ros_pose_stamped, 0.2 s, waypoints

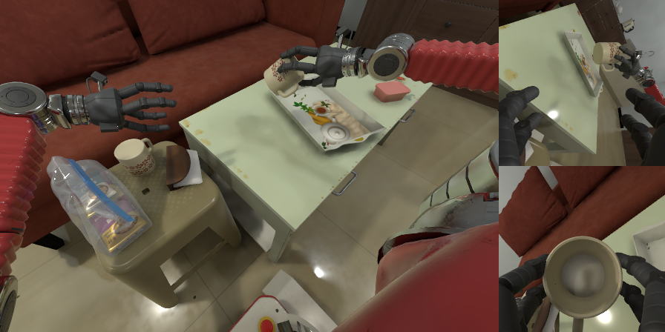R 580 -520 650, 91 15 -38, -14 -77 -63, 71, tips 19 -43 147, 18 44 147, -18 46 147, -18 -43 146. L 689 -176 627, -26 -91 -32, -54 -14 83, 104, tips 19 60 146, 18 -60 147, -18 -60 147, -18 60 147. Camera 254 -51 926, 44 -42 -79, -68 -73 0
right_pose: {position: {x: 0.5802, y: -0.5195, z: 0.6502}, orientation: {x: -0.796, y: 0.240, z: -0.499, w: 0.244}}
right_gripper: {position: 0.0714}
right_thumb: {thumb_x: 0.0186, thumb_y: -0.0434, thumb_z: 0.1465}
right_index: {index_x: 0.0184, index_y: 0.0440, index_z: 0.1465}
right_middle: {middle_x: -0.0184, middle_y: 0.0458, middle_z: 0.1465}
right_ring: {ring_x: -0.0184, ring_y: -0.0427, ring_z: 0.1465}
left_pose: {position: {x: 0.6894, y: -0.1757, z: 0.6270}, orientation: {x: 0.751, y: -0.308, z: 0.064, w: 0.580}}
left_gripper: {position: 0.1042}
left_thumb: {thumb_x: 0.0190, thumb_y: 0.0604, thumb_z: 0.1464}
left_index: {index_x: 0.0184, index_y: -0.0599, index_z: 0.1465}
left_middle: {middle_x: -0.0184, middle_y: -0.0596, middle_z: 0.1467}
left_ring: {ring_x: -0.0184, ring_y: 0.0600, ring_z: 0.1467}

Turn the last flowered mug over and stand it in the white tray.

right_pose: {position: {x: 0.5823, y: -0.5595, z: 0.6439}, orientation: {x: -0.829, y: 0.260, z: -0.461, w: 0.181}}
right_gripper: {position: 0.0569}
right_thumb: {thumb_x: 0.0184, thumb_y: -0.0263, thumb_z: 0.1443}
right_index: {index_x: 0.0184, index_y: 0.0172, index_z: 0.1425}
right_middle: {middle_x: -0.0184, middle_y: 0.0196, middle_z: 0.1435}
right_ring: {ring_x: -0.0184, ring_y: -0.0160, ring_z: 0.1423}
left_pose: {position: {x: 0.7037, y: -0.1478, z: 0.6197}, orientation: {x: 0.766, y: -0.367, z: 0.095, w: 0.519}}
left_gripper: {position: 0.1048}
left_thumb: {thumb_x: 0.0190, thumb_y: 0.0605, thumb_z: 0.1464}
left_index: {index_x: 0.0184, index_y: -0.0605, index_z: 0.1465}
left_middle: {middle_x: -0.0184, middle_y: -0.0608, middle_z: 0.1466}
left_ring: {ring_x: -0.0184, ring_y: 0.0607, ring_z: 0.1466}
